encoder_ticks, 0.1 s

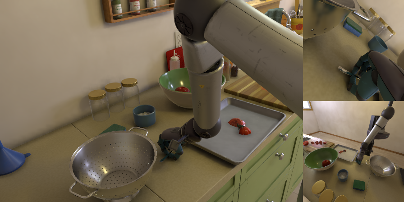R joints 42 64 -22 103 149 39 -146, 378 -443 -2, 12 -12 -99, 71 -69 17, 0, tips 17 35 106, 19 54 108, 6 43 74, -10 41 66, -22 39 59. Torso joints 849. Camera 351 234 567, 9 -88 -46, -100 -6 -8
2524,2779,1800,3216,3748,2491,388,0,17,35,106,19,54,108,6,43,74,-10,41,66,-22,39,59,849

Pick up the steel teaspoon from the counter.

2524,2777,1799,3218,3747,2491,389,0,18,38,104,20,51,106,6,43,71,-10,41,63,-21,39,57,849
